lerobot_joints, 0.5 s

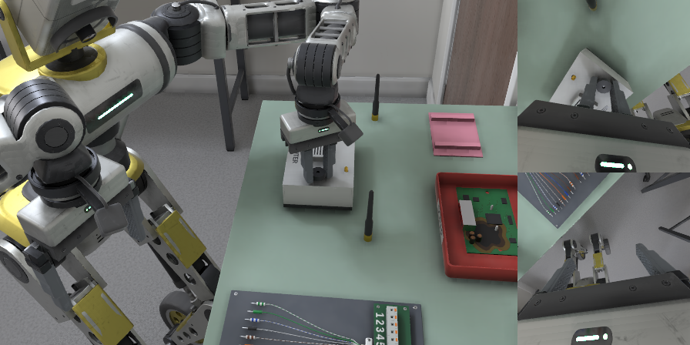R joints 130 60 -95 124 -56 103 -113, 301 -221 213, 0 0 -100, 0 -100 0, 110. L joints 82 51 -72 122 -88 103 -147, 363 181 74, 0 0 -100, -62 -79 0, 25. Torso joints 285. Base. Camera 733 -459 725, -46 60 -66, 82 56 -7
{"right_j1.pos": 130.1, "right_j2.pos": 60.1, "right_j3.pos": -94.7, "right_j4.pos": 124.0, "right_j5.pos": -56.1, "right_j6.pos": 103.3, "right_j7.pos": -112.9, "right_grip.pos": 100, "left_j1.pos": 82.4, "left_j2.pos": 50.7, "left_j3.pos": -72.0, "left_j4.pos": 122.4, "left_j5.pos": -87.7, "left_j6.pos": 102.7, "left_j7.pos": -146.9, "left_grip.pos": 22, "t1.pos": 285.0, "forward.pos": 0.0, "left.pos": 0.0, "turn_left.pos": 0.0}

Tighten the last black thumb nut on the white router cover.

{"right_j1.pos": 130.1, "right_j2.pos": 60.1, "right_j3.pos": -94.7, "right_j4.pos": 124.0, "right_j5.pos": -56.1, "right_j6.pos": 103.3, "right_j7.pos": -112.9, "right_grip.pos": 100, "left_j1.pos": 82.4, "left_j2.pos": 50.7, "left_j3.pos": -72.1, "left_j4.pos": 122.4, "left_j5.pos": -87.7, "left_j6.pos": 102.6, "left_j7.pos": -146.4, "left_grip.pos": 36, "t1.pos": 285.0, "forward.pos": 0.0, "left.pos": 0.0, "turn_left.pos": 0.0}
